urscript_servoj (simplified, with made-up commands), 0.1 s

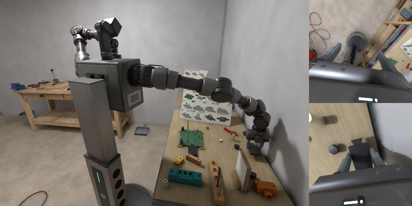R joints 69 69 -125 37 -34 38 -111, 370 -804 61, 15 3 -99, 21 -98 0, 55. L joints 149 40 -112 133 -73 44 -145, 361 259 488, 0 0 -100, 57 -82 0, 110. Torso joints 888. Base. Camera -580 -712 691, 78 50 -37, 52 -85 -5
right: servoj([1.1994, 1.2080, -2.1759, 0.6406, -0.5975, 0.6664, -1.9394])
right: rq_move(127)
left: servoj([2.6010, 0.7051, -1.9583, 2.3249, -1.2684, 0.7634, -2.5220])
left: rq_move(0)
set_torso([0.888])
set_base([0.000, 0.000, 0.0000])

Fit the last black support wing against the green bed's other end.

right: servoj([1.4453, 1.3158, -2.1577, 0.8604, -0.8401, 0.4787, -1.9019])
right: rq_move(150)
left: servoj([2.6011, 0.7058, -1.9587, 2.3243, -1.2688, 0.7632, -2.5232])
set_base([0.000, 0.000, 0.0001])
